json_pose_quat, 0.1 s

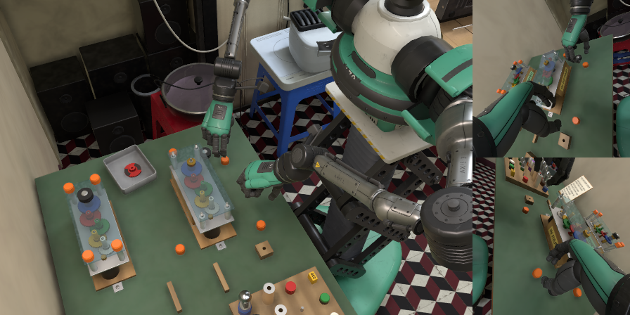R 342 -185 70, 0 1 -100, 64 77 1, 33, tips 15 22 125, 23 71 126, 7 71 126, -10 40 66, -21 39 60. L 344 53 156, 0 1 -100, -67 74 1, 36, tips 15 -21 125, 24 -73 126, 6 -72 126, -10 -40 66, -21 -39 60. Base. Camera 664 627 1085, -26 -58 -77, -91 41 0
{"right": {"position": [0.342, -0.185, 0.070], "rotation": [0.001, -0.339, -0.941, -0.007], "gripper": 0.033, "thumb": [0.015, 0.022, 0.125], "index": [0.023, 0.071, 0.126], "middle": [0.007, 0.071, 0.126], "ring": [-0.010, 0.040, 0.066], "little": [-0.021, 0.039, 0.060]}, "left": {"position": [0.344, 0.053, 0.156], "rotation": [0.001, -0.359, 0.933, 0.004], "gripper": 0.036, "thumb": [0.015, -0.021, 0.125], "index": [0.024, -0.073, 0.126], "middle": [0.006, -0.072, 0.126], "ring": [-0.010, -0.040, 0.066], "little": [-0.021, -0.039, 0.060]}, "base": [0.000, 0.000, 0.000]}

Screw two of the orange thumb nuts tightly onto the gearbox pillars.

{"right": {"position": [0.342, -0.185, 0.053], "rotation": [0.000, -0.339, -0.941, -0.007], "gripper": 0.034, "ring": [-0.011, 0.040, 0.066]}, "left": {"position": [0.341, 0.057, 0.101], "rotation": [0.000, -0.346, 0.938, 0.004], "gripper": 0.031, "thumb": [0.015, -0.027, 0.124], "index": [0.024, -0.071, 0.125], "middle": [0.006, -0.069, 0.125], "little": [-0.021, -0.039, 0.059]}}
